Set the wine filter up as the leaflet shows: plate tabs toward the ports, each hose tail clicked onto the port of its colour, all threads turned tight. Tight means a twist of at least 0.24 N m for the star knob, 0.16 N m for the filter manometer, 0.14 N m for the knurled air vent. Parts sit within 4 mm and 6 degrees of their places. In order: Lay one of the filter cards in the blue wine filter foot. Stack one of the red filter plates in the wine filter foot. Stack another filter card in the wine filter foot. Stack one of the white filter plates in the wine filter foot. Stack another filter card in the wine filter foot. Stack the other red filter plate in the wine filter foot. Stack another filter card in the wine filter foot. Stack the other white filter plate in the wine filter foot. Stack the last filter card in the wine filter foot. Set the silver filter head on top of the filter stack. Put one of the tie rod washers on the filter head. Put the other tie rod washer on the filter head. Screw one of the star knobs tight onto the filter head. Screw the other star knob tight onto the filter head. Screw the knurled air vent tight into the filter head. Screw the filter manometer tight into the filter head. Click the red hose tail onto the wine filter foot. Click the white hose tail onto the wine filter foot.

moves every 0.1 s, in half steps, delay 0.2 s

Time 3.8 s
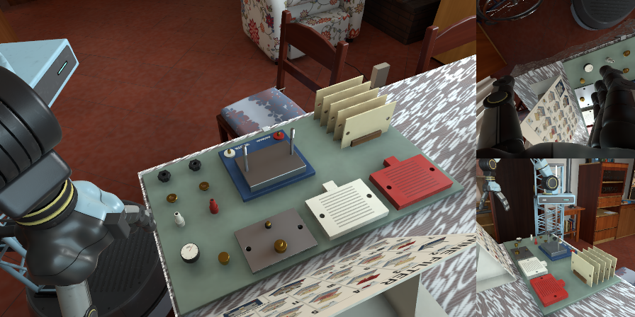C546 R446606299500600499503501600152t500408676i530590678m500590678r470590678e373462348

hold
B505500500
B518500500
B533500500
B542500499
B539500499
B526500499
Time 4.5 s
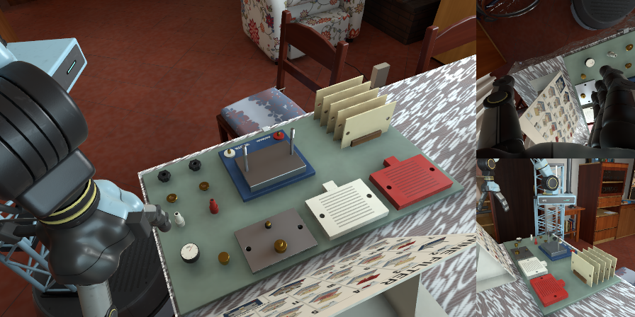C546 R455606299500600499503501600152t500408676i530590678m500590678r470590678e379462347

hold
hold
hold
hold
hold
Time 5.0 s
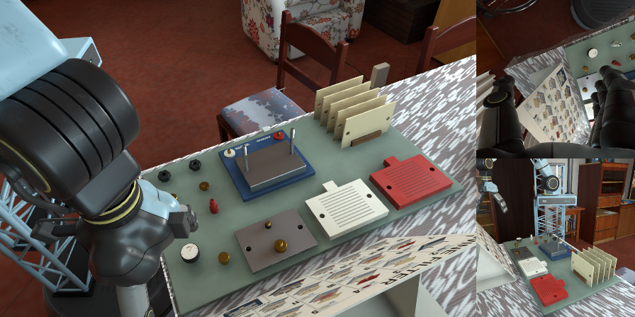C546 R463606298500600499503501600152t500408676i530590678m500590678r470590678e390462347

hold
R500466500500498500500t500501500i500499500m500499500r500499500
R500430500500496500500t500504500i500495500m500495500r500495500
R500392500500494500500t500508500i500492500m500492500r500492500
R503378505500494500500t500510500i500490500m500490500r500490500
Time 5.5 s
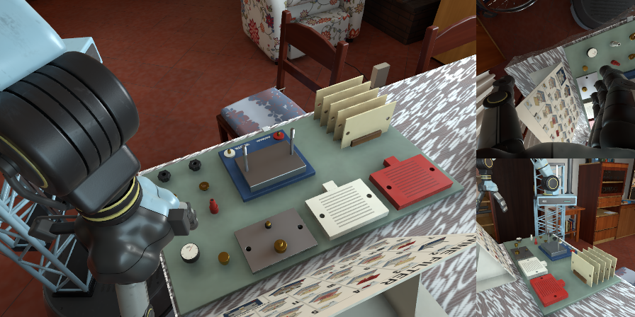C546 R463602298500600499502501600152t500408676i530589678m500589678r470589678e389462348

R517376521500492500500t500510499i500490499m500490499r500490499
R530392548500492500500t500509499i500490499m500490499r500490499
R550440578501490502500t500507500i500490500m500490500r500490500
R563490600503492501500t500506500i500490500m500490500r500490500
R570526610503492501500t500507500i500489500m500489500r500489500
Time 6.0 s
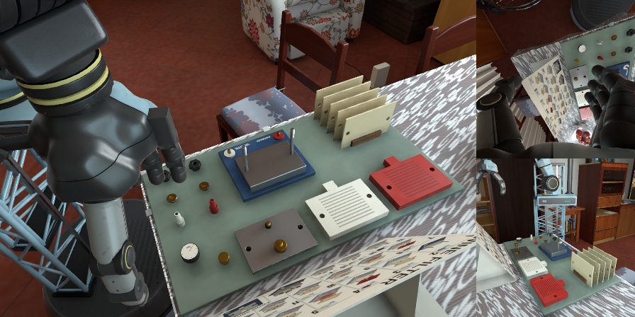C546 R467574305501600498496502600128t500422676i530573678m500573678r470573678e383453363

R568536611501492502500t500507500i500488500m500488500r500488500
R568540611500492500500t500508499i500488500m500488500r500488500
R570540610502494499500t500508499i500488500m500488500r500488500
R568542609502494499500t500509500i500489500m500489500r500489500e546514493
R568540609502494499500t500510500i500489500m500489500r500489500
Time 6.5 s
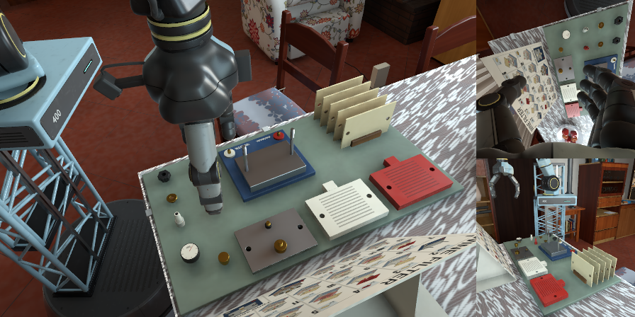C546 R484581332500600499489501599102t500432676i530557678m500557678r470557678e391453367

R568540609500492500500t500511500i500488500m500488500r500488500
R568540611500492500500t500511500i500488500m500488500r500488500
R568540611501492497500t500510500i500488500m500488500r500488500
R568540609501494497500t500510500i500488500m500488500r500488500
R567540608502494499500t500511500i500488500m500488500r500488500
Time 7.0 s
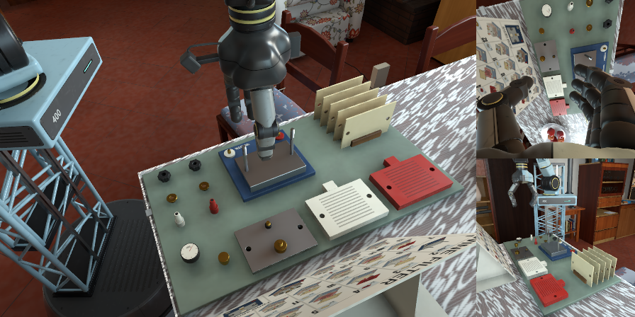C546 R502591360499600499484501599071t500445676i530540678m500540678r470540678e405458367

R568542609500492500500t500512500i500488500m500488500r500488500
R568542609500492500500t500512500i500488500m500488500r500488500
R566540610501494497500t500512500i500490500m500490500r500490500
R566540610501494497500t500512500i500495500m500495500r500495500
R568540609501492497500t500512500i500496500m500496500r500496500
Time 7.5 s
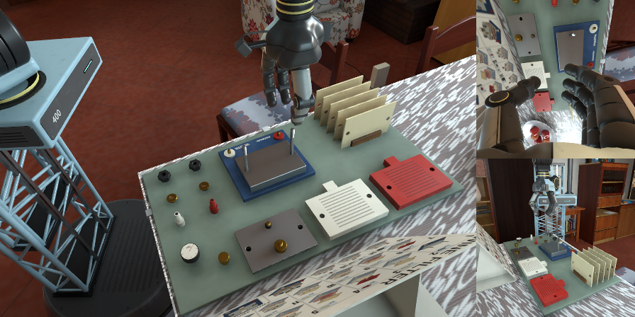C546 R519601387499600499478500597039t500460676i530522678m500522678r470522678e424466370

R569540609499492498500t500513500
R568540609500494500500t500509500i500499500m500499500r500499500e579556537
R565540609502494499500t500507498i500496499m500496499r500496499
R567542608501494497500t500501500i500499500m500499500r500499500
R567540609501492497500t500503500
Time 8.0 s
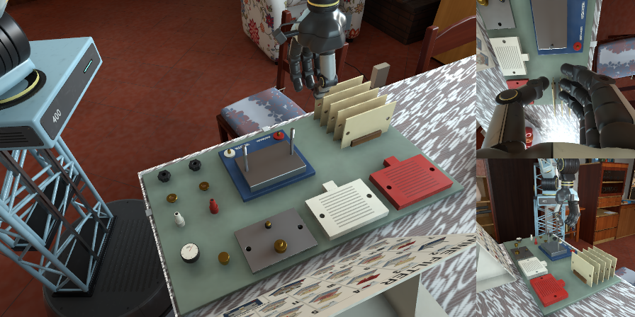C546 R536611415499600500472500596018t500476676i530517678m500517678r470517678e445478379

R567540612499492498500t500506498i500498499m500498499r500498499
R567542608499494498500t500515494i500493497m500493497r500493497
R565540604501494497500t500501500i500501500m500501500r500501500
R561536597501494497500t500498502
R552530583501494497500
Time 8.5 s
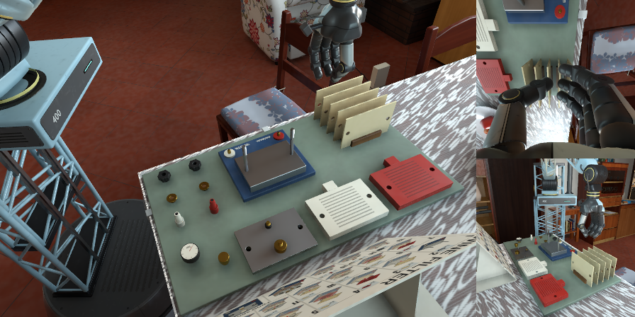C546 R553622442499600499467500594004t500486673i530512676m500512676r470512676e463495394

R540524563
R525516541501496497500
R512506521
R505500506
hold
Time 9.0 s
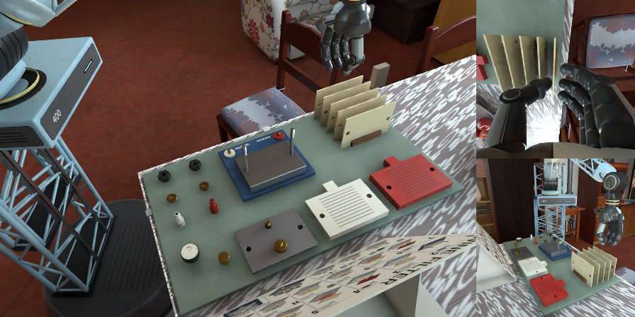C546 R564628459499600500463500593012t500481676i530516678m500516678r470516678e473510407

hold
hold
R498524496
R496546493
R496560491
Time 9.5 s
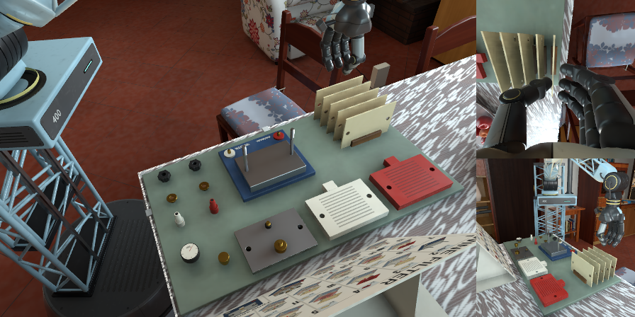C546 R564628460500600500463500593012t500481676i530516678m500516678r470516678e474511408

R499550494
R498540496
R500534500
R500520500
hold
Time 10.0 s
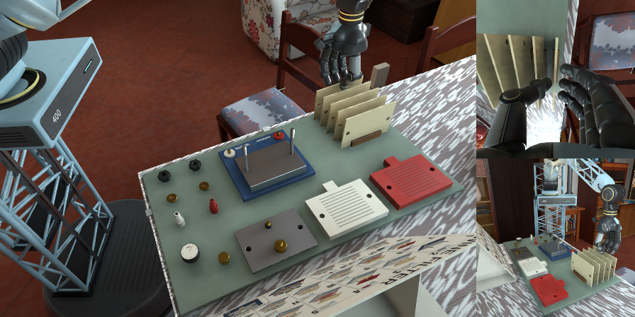C546 R564641458500600500463500593012t500481676i530516678m500516678r470516678e476516408

hold
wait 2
Rt500503500i500497500m500497500r500497500
R498500501500498500500t500505500i500496500m500496500r500496500
Ri500496500m500496500r500496500
R500500500t500505500i500496500m500496500r500496500
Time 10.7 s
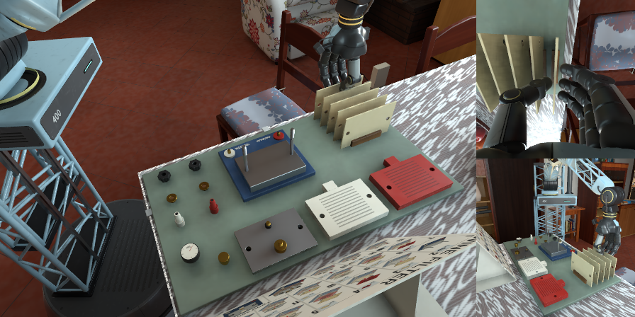C546 R564643458500600500463500593010t500482676i530515678m500515678r470515678e477517408

R500498500500498500500t500505500i500496500m500496500r500496500
R500496500t500505500i500495500m500495500r500496500
R500476500500500500500t500499500i500501500m500500501r500499500
R500450500500502500500t500507496i500497498m500497498r500497498
R500420500500502500500t500514493i500493497m500493497r500494497
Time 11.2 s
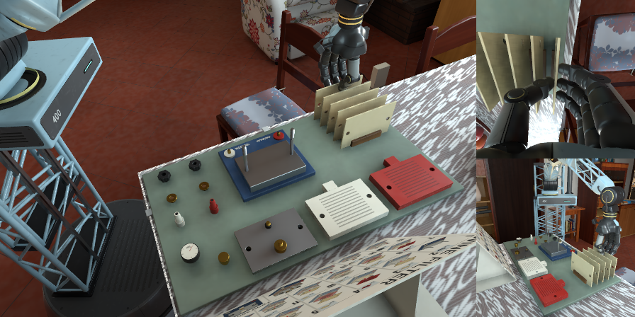C546 R564642458500600500461500592001t500487677i530511679m500511679r470511678e477517408

R500402500498502501500t500520490i500490496m500490495r500491496e477456494
R502386499492502497500t500518491m500491496e471446505
R496382496484500495500
R470404484468500489500t500517492m500491496
R442438464454500483500
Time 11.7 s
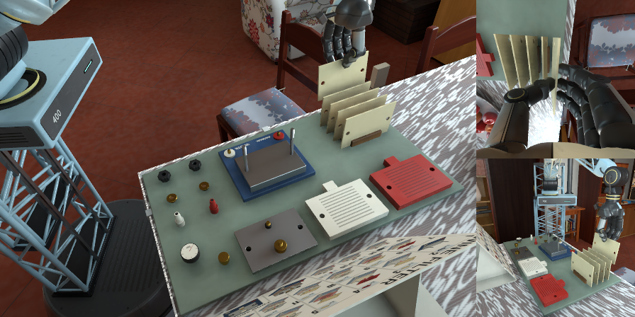C546 R564620458502600497463503593000t500489675i530511678m500510678r470510678e472507407

R417472445447500479500
R404492432446500477500
R395506423446500480500
R393510423446500480500e442454567
R393510424446500480500e452470566
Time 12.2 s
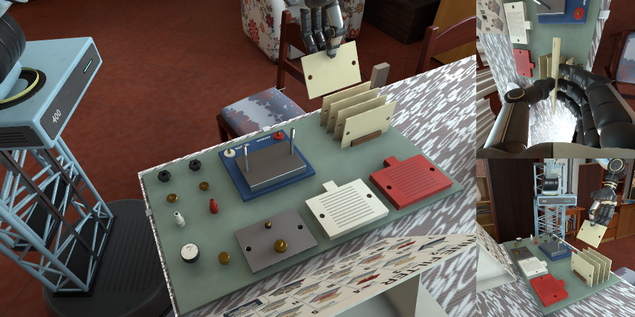C546 R547609445517590460467544584000t500489675i530511678m500510678r470510678e455485420

R394512421446500480500e464484567
R395512423446500480500e475498571
R395514423446500480500e489514572
R397526424447502479500e508534574
R404542427450502480500
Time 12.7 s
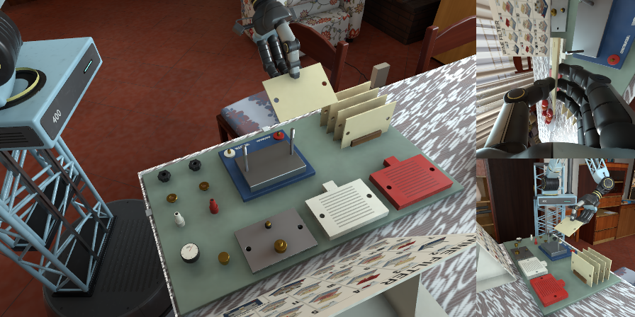C546 R521611425531560426478580555000t500489675i530511678m500510678r470510678e443477436

R426564445462500486500
R454576465473500491500
R475570481
R489554492
R496528497498502501500
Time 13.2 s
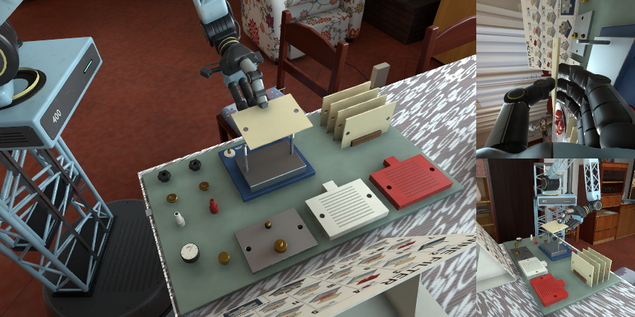C546 R503623411537529412489596527000t500489675i530511678m500510678r470510678e449491453

hold
R500502500500500500500
hold
hold
R498510501503500501500
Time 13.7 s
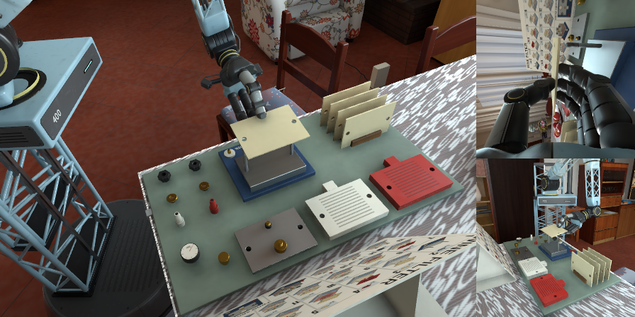C546 R502629411536528411490596526000t500489675i530511678m500510678r470510678e454498457

R496522502
R496526500503500501500
R498524501
R500520500
R500522500e515518499
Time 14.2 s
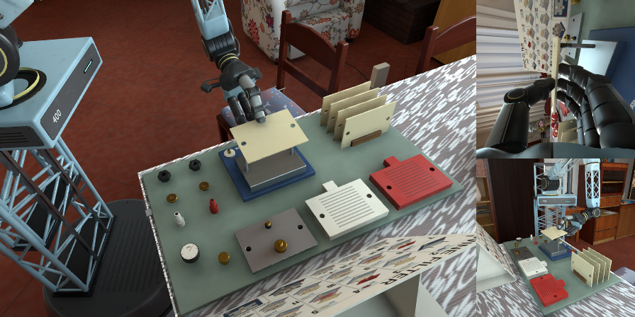C546 R501633411536530412489596528000t500489675i530511678m500510678r470510678e455500457

R500532500503500501500
R499542498505500502500
R499548498506500504500
R499550498508500503500
R501546497508498503500
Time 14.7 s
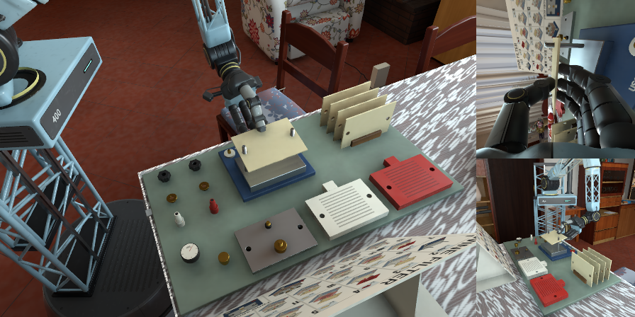C546 R502641411536532412489595530000t500489675i530511678m500510678r470510678e458506458

R502536499506498504500
R500522500
hold
hold
hold
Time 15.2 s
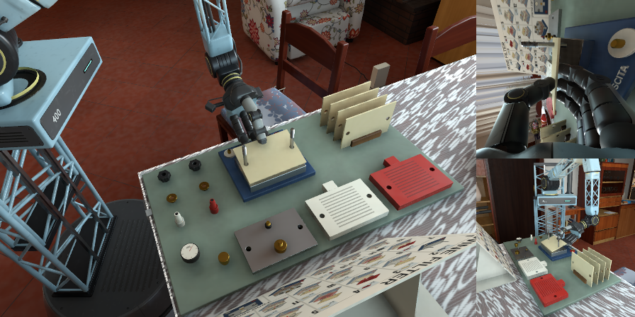C546 R502650411535536414486593534000t500489675i530510678m500510678r470510678e462512458

Rt500508496i500495498m500495498r500495498
Rt500500499i500499500m500499500r500499500
Rt500499500i500501500m500501500r500501500
R499498503
R494494514t500500499i500502500m500501500r500501500
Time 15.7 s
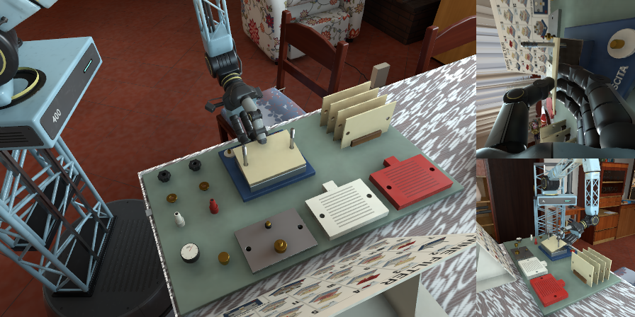C546 R502650411535537414486593534001t500487675i530511678m500511678r470511678e462512458

R487484529m500501500r500502500
R484458539t500496500i500505500m500505500r500505500
R485432537501502497500t500491501i500508500m500509500r500509500e464442495
R490410525510508488500t500488501i500511500m500511500r500511500e454414474
R497398513521512479500t500487500i500512500m500512500r500512500e444396454
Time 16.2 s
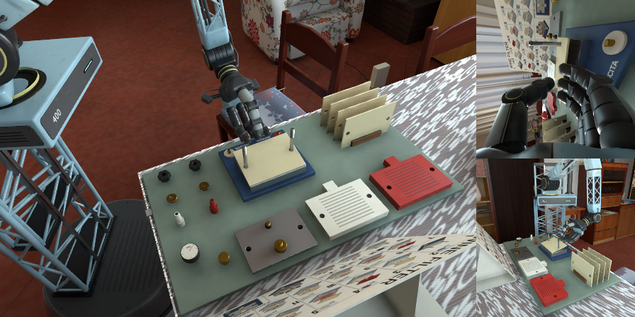C546 R499644417536537414486593534006t500485675i530515678m500514678r470514678e459508460

R522410496534522465500t500487500i500512500m500512500r500512500
R555438480547532455500t500487500i500512500m500512500r500512500
R590472466554542447500t500487500i500512500m500512500r500512500
R609492459556546446500t500487500i500512500m500512500r500512500
R616502456557550447500t500487500i500512500m500512500r500512500
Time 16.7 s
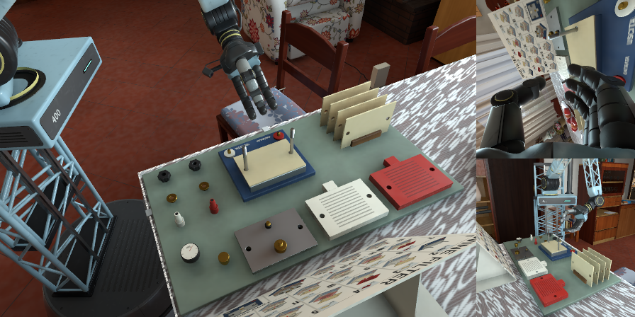C546 R505625417533550420519580557041t500467676i530532678m500532678r470532678e447486448

R618504455556552450500t500487500i500512500m500512500r500512500
R618504455555556453500t500487500i500512500m500512500r500512500
R619504457554558456500t500487500i500512500m500512500r500512500e531514422
R621506456551562459500t500487500i500512500m500512500r500512500e538524419
R620508454550566462500t500488500i500512500m500512500r500512500
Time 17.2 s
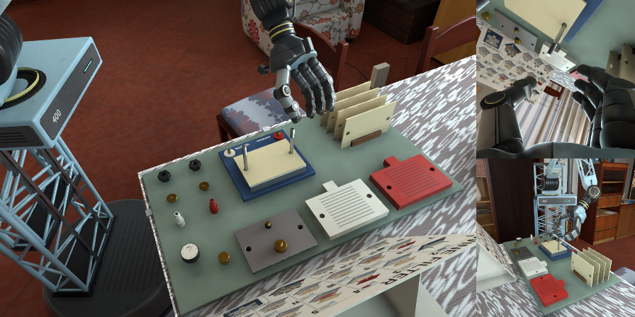C546 R534625407525572435574529561077t500449676i530549678m500549678r470549678e451483431

R620508454549568464500t500488500i500512500m500512500r500512500
R619508457548570467500t500488500i500512500m500512500r500512500
R618508455547574472500t500487500i500512500m500512500r500512500
R620510454545576478500t500485500i500512500m500511500r500512500e557584421
R613518458542578481500t500488500i500511500m500511500r500511500e558598424
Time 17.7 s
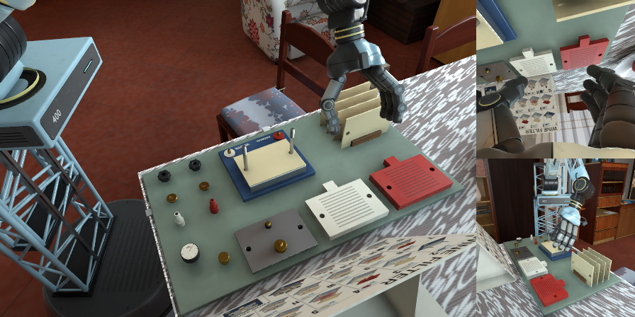C546 R564627396517588456599485509112t500432676i530567678m500567679r470567678e462493412

R599528462541580484500t500488500i500511500m500511500r500511500
R579548470539580488500
R560568477537580493500
R539582483532576497500
R522584489527566500500
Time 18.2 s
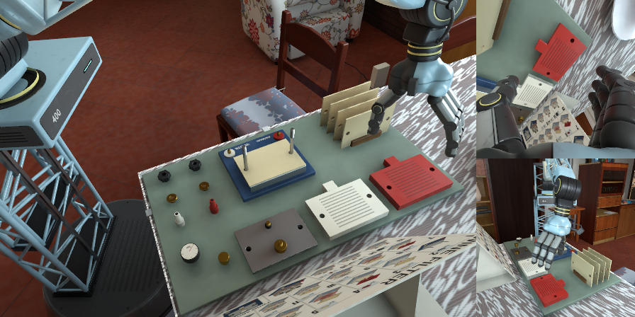C546 R588633387507598481576482438145t500415676i530584678m500584678r470584678e477518396

R506572495521552501500
R501556497514536502500
R500532500509520500500
R499514503504508500500
hold
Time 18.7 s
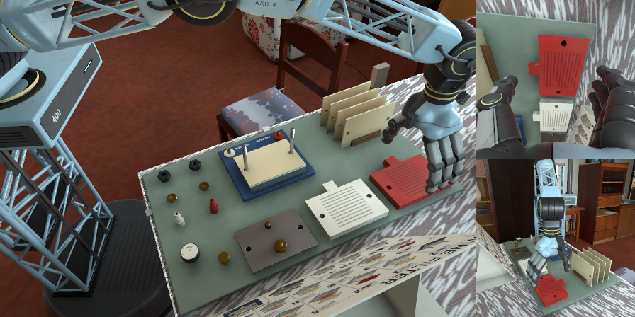C546 R592650385501600498538498408147t500414676i530584678m500584679r470584678e484541390

hold
hold
R504520498500498500500
R505542497
R504554498498498501500
R502546499
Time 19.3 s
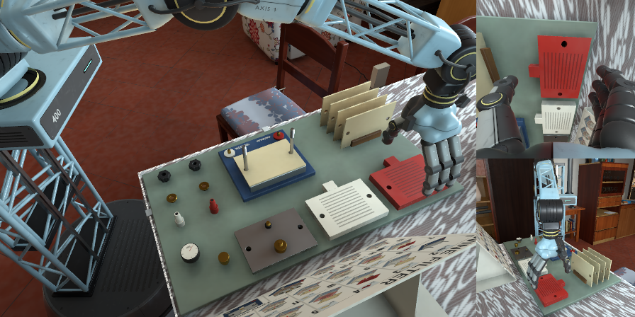C546 R593652385501600499537499407147t500414676i530584678m500584679r470584678e484544389

R500534500
R500528500
R500514500
hold
hold
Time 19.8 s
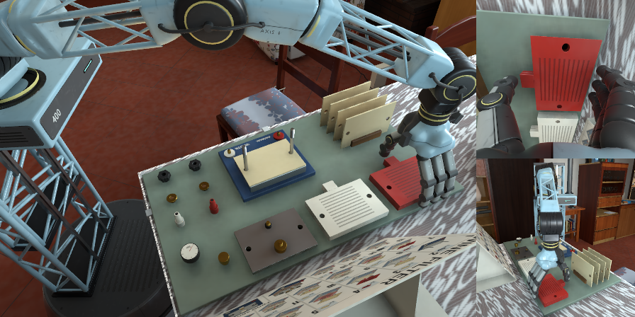C546 R593663385500600499538499407147t500414676i530584678m500584679r470584678e486552390

hold
Rt500502500i500499500r500499500
Rt500505500i500496500m500496500r500495500
R500500500500498500500t500509500i500492500m500492500r500492500
Rt500510500i500490500m500490500r500490500
Rt500509499i500489499m500490499r500490499
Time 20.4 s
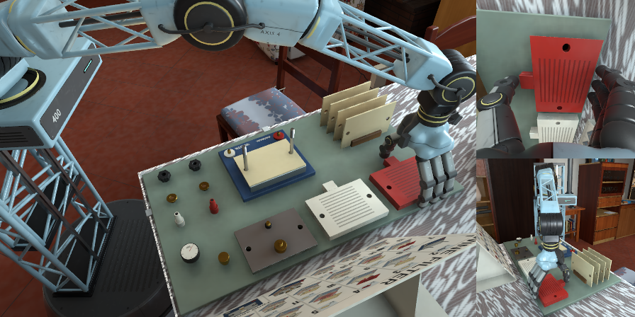C546 R593664385501600499538499407141t500417676i530581679m500581679r470581679e486552390

R500500500500498500500t500501501i500499500m500500501r500499500
R500498500t500516504i500495502m500495502r500495502
R500496500t500530505i500489503m500489503r500489503
R500486500500502500500t500534504i500484503m500485502r500485503
R500468500t500534502i500480502m500481502r500480502
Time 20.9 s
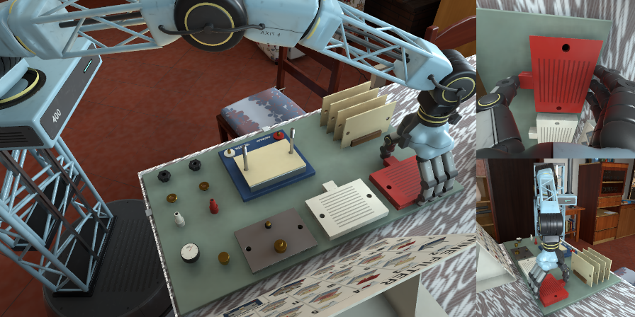C546 R593663385500600499539499408132t500421677i530577678m500576679r470576678e486553390

R500434500499502498500
R500404500
R489382501e479412490
R475380503
R449408505
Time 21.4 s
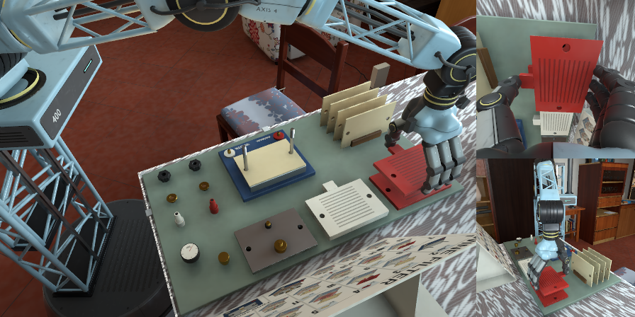C546 R593649385501600498538498408130t500422677i530576678m500575679r470575678e484543390

R427444510501500502500
R412470512
R402476513
R390480517
R378482516e437398493
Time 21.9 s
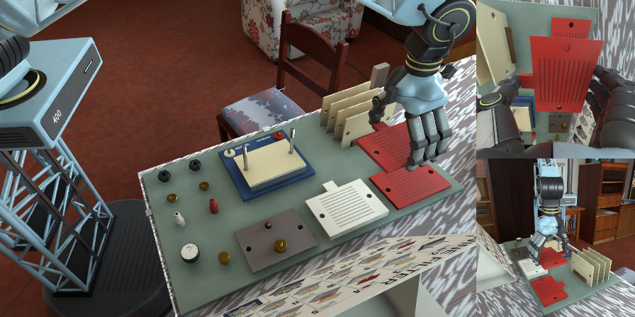C546 R577632387502600498538498408130t500422677i530575678m500575679r470575678e474515387

R372482516e432402493
R368480516
R367480519
R367480519
R366482517
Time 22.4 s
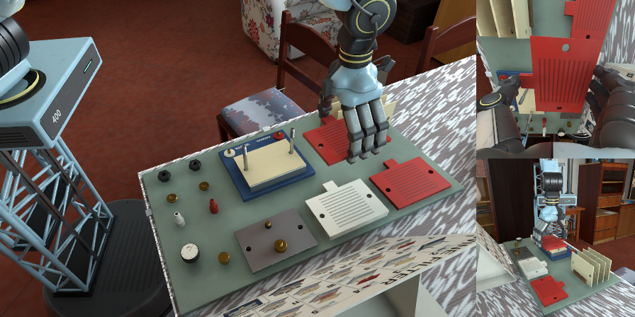C546 R546628392502600498538498408130t500422677i530575678m500575679r470575678e457489387

R368482518
R368482518e425438506
R379486517
R394492512
R429508510
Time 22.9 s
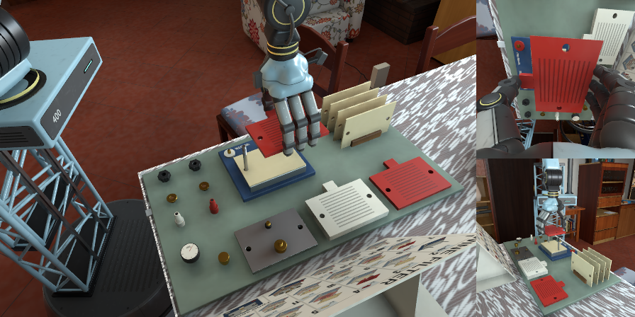C546 R512624397502600498538498408130t500422677i530575678m500575679r470575678e438470391

R462524505
R489524501
R498512501
hold
hold
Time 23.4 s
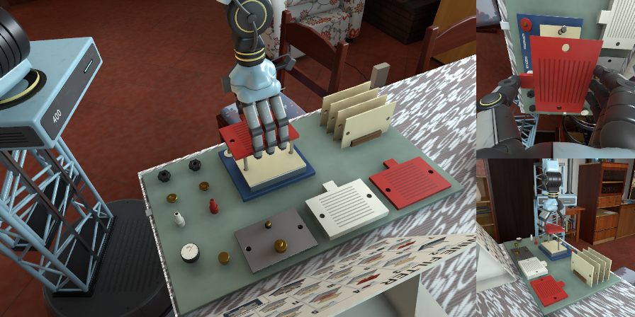C546 R499628398501600499538498408130t500422677i530575678m500575679r470575678e431465392

hold
hold
R520508508
R537516515501500502500
R537524517
